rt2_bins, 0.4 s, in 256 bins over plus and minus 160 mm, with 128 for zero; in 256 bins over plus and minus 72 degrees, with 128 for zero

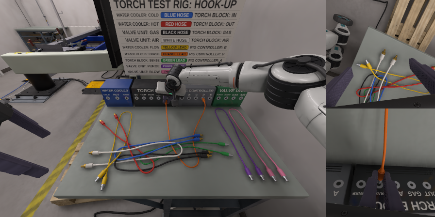R 698 -35 81, 52 10 -85, 2 99 13, 13. L 340 331 187, 11 -17 -98, 84 54 0, 128. Base. Head -2 41. Camera 155 -2 492, 76 -2 -65, -3 -100 0

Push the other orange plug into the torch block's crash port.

0 130 128 127 128 128 128 254 128 128 128 128 128 128 0 128 128 128 128 128
